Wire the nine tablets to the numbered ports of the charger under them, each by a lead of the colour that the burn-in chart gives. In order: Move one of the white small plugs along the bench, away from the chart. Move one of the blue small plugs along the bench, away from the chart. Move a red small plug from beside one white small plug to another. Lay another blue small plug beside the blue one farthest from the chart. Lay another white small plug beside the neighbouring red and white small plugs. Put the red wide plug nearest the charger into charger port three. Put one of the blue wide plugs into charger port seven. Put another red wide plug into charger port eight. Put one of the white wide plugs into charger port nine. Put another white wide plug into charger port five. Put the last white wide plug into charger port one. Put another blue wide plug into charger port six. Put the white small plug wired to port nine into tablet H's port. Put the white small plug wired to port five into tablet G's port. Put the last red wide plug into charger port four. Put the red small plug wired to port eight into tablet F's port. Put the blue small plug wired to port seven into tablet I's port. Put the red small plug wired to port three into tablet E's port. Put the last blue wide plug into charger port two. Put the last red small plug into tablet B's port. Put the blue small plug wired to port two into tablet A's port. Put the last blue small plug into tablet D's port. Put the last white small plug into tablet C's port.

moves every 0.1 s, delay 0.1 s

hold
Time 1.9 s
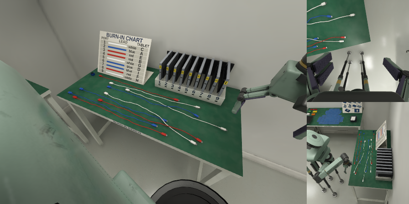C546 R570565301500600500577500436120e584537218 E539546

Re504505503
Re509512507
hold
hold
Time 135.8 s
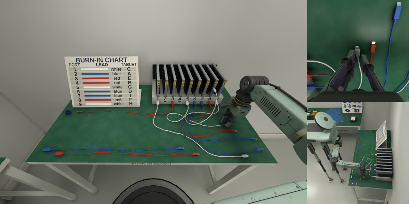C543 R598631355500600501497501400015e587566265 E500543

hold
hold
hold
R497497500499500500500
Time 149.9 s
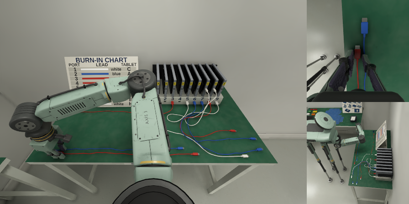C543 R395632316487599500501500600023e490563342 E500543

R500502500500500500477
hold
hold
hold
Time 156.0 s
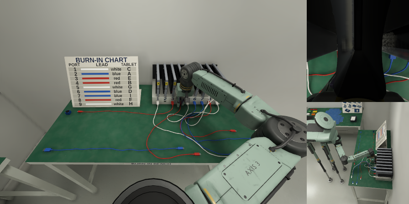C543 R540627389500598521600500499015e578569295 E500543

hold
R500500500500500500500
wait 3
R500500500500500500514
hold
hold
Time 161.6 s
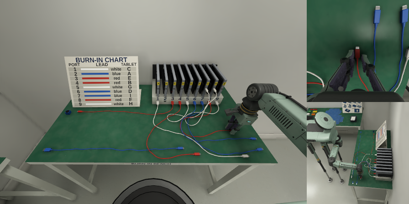C543 R600633345499600500492500400019e588566256 E500543

hold
R500500500500500500491
R500500500500500500491
R500500500500500500491
R500500500500500500485
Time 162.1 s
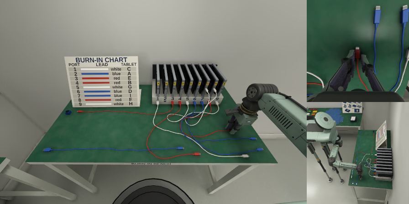C543 R600633345499600500492500400012e588566256 E500543

hold
hold
hold
hold
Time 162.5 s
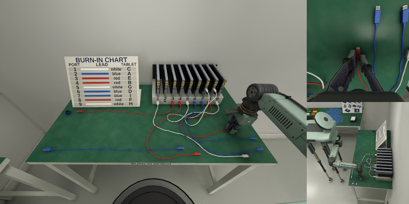C543 R600633345499600500492500400011e588566256 E500543

R499498500
R497486500e498488499
R495471500
R492455501500499500500
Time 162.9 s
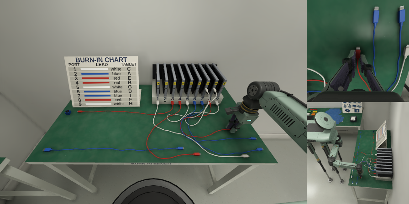C543 R599629345500600500492500400011e588564255 E500543

R489446503500496500500
R484449508499487500500e494476510
R479456514499478500500e494480516
R477469517499473500500e495488518
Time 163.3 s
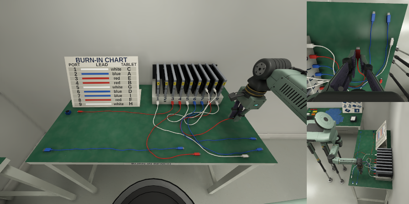C543 R595610347500600500501500400011e586555257 E500543

R477481518500471501500e496494518
R479491517500471501500
R479494517500469500500
R480496517500470500500
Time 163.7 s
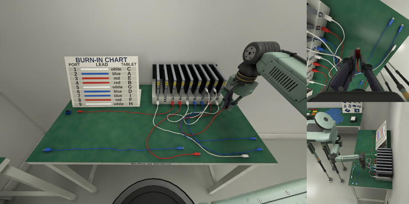C543 R584599355499600500548500412011e584551265 E500543

R480495517500471500500e497501519
R480496517500471500500e496500519
R480496517500470500500e495500519
R480497518500470500500
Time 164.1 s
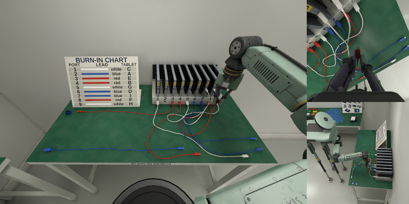C543 R575597363500600499582500443011e583552273 E500543

R480497519501471500500
R481500522500472500500
R483503524500475500500e491502527
R487509527500480500500
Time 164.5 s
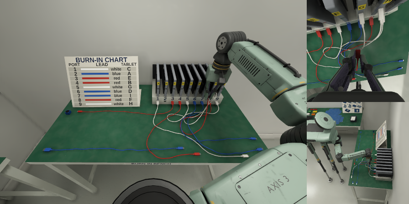C543 R566597372500600499599500483011e580554283 E500543

R491512528501487500500
R495513524501493500500
R499511517
R501506508
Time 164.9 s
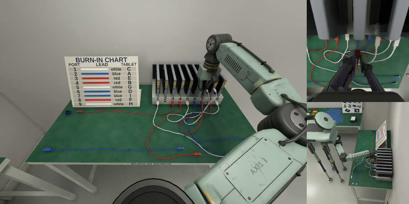C543 R563602383500600499600500501011e576557294 E500543

hold
hold
hold
R500499505
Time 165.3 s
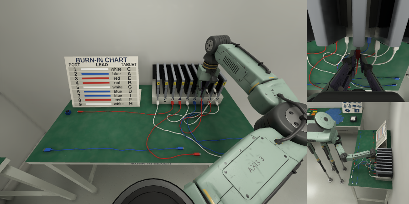C543 R563603384500600500600500501011e575558296 E500543

R500499509
R499500509
R500500507
R501500507
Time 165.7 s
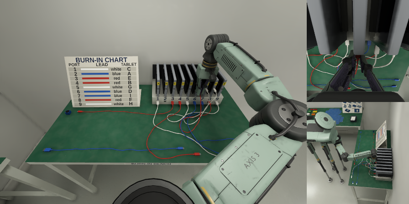C543 R563603387500600500600500501011e574558299 E500543

R500500508
R499500507
R500500508
R500500509e495495507
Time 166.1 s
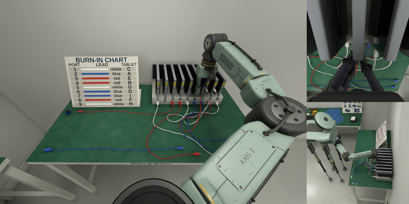C543 R563603389500600499600500500011e572559302 E500543

R500500509e496496505
hold
hold
R500500503
R500500501
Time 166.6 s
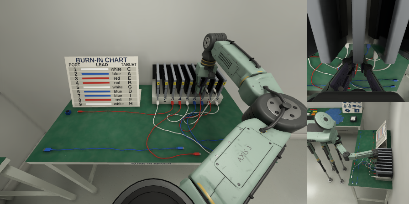C543 R563603391500600497600500501011e571558304 E500543

hold
R499500501
hold
hold
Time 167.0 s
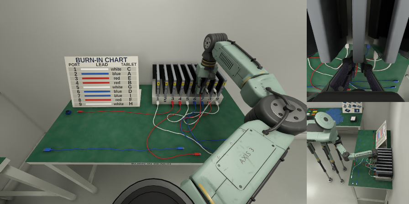C543 R563603390500600499600500500011e571558302 E500543

R500500501500500500518
hold
hold
hold
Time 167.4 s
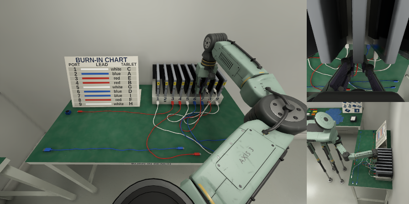C543 R563603390500600499600500500019e571558302 E500543

hold
hold
R500493496
R502482489500502500500
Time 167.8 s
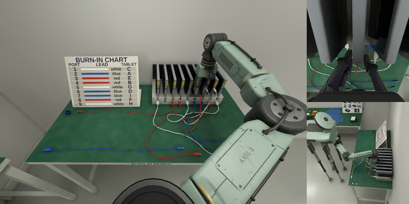C543 R563602390500600499600500500029e571558302 E500543

R510478477500508500500
R522485464500516500500e517490465
R532494456500522500500e521493455
R537503453500526501500e520497453
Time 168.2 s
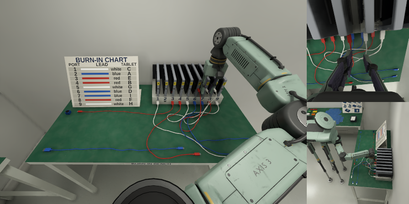C543 R570595378501600500599499484029e576554293 E500543

R539508454499528501500
R540510454499528500500
R539510453500528500500
R538510454500528500500e508502455
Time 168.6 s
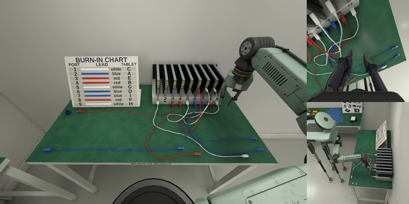C543 R586598358500600500584500445029e584554272 E500543

R539510453499528500500e504500456
R538510455499527501500e502502460
R539511454500528501500e501504461
R538512455500527500500e499504463
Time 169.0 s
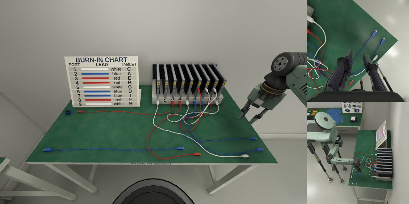C543 R603603338499600500553500415029e586556252 E500543

R534518459499524499500e498507468
R527527467499520500500e499512475
R520534477500514500500e501516483
R511536487500508500500e501516488
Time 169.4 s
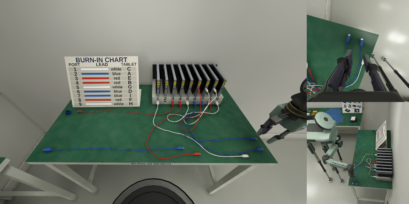C543 R617613321499600500521500402029e586559238 E500543

R504530495
R501524499
R500515500500500499500
R500506500
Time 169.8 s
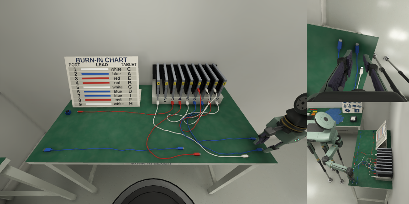C543 R619625319499600500517500401029e586566235 E500543

hold
hold
R500505501500500500490
R500510502
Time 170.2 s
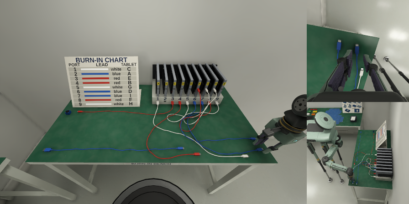C543 R619626319500600500517500401029e586567235 E500543

R500512502
R500511501
R500511500
R500509500
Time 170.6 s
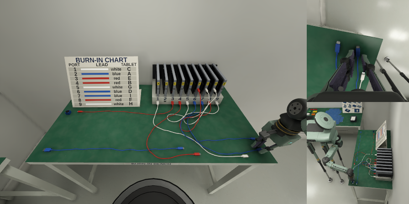C543 R619631319500600500517500401019e587569235 E500543

R500506500
R500503500
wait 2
R500500500500500500481
hold
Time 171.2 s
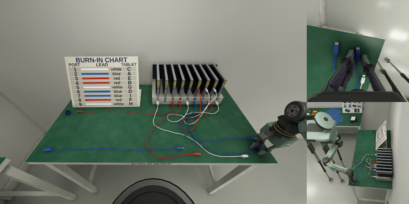C543 R619633319500600500517500401019e587571235 E500543

hold
hold
hold
hold
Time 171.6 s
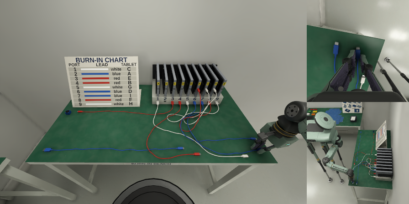C543 R619633319500600500517500401011e587571235 E500543

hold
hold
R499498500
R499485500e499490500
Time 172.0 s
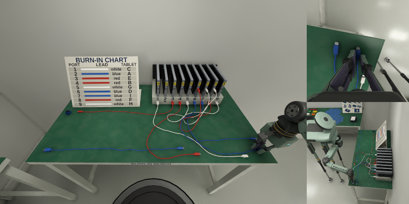C543 R619633319500600500517500401011e587571235 E500543

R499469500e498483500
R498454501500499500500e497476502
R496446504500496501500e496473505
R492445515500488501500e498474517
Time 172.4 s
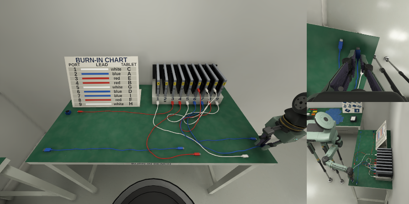C543 R618621320500600500518500402012e586564235 E500543

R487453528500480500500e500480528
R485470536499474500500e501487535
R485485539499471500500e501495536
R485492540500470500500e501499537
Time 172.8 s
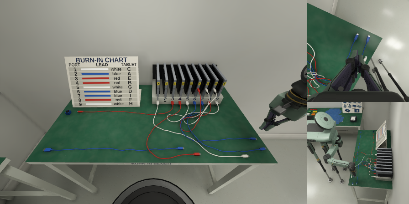C543 R614601330500600500544500410000e586555246 E500543

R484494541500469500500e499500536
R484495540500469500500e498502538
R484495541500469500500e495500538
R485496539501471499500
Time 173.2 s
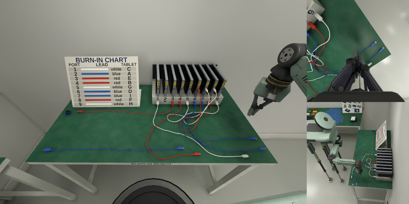C543 R607598348499600499580500440000e585555262 E500543

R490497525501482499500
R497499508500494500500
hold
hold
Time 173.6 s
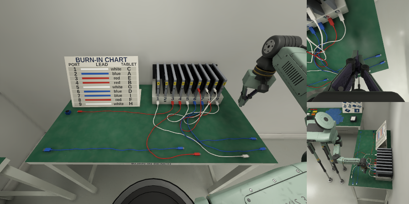C543 R603596359500600499593500464000e584555273 E500543

hold
R505503491500507500529
R510505481500515500500
R515507471500522500500
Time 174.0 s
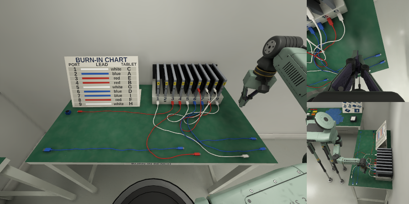C543 R604597357500600499592500460000e584555271 E500543

R518509465500528500500e505501466
R520511462500530500500e504502465
R521510462500530500500e502502465
R520511462500530500500e501503467
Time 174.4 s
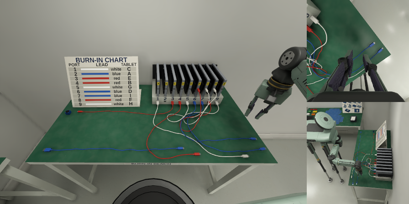C543 R611601343500600500569500428029e586557257 E500543

R519514462500530500500e500504468
R519524464500528500500e499508468
R517532469500525500500
R511536480500516500500
